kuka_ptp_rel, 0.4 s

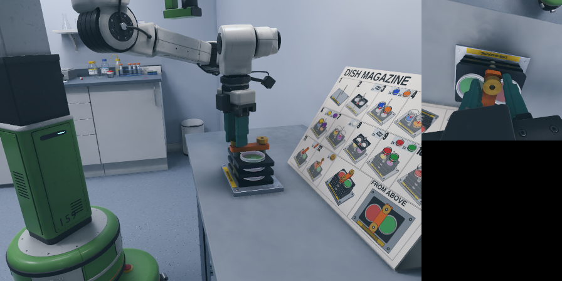R joints -79 76 90 129 -79 -98 72, 630 83 112, 0 0 -100, -86 50 0, 35. Torso joints 402. Base. Camera 922 -524 333, -49 81 -31, 86 50 -4

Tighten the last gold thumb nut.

PTP_REL {A1 -0.06, A2 -1.13, A3 -0.55, A4 -0.17, A5 0.25, A6 -1.17, A7 -48.39}
SET_torso({t1 0.9})
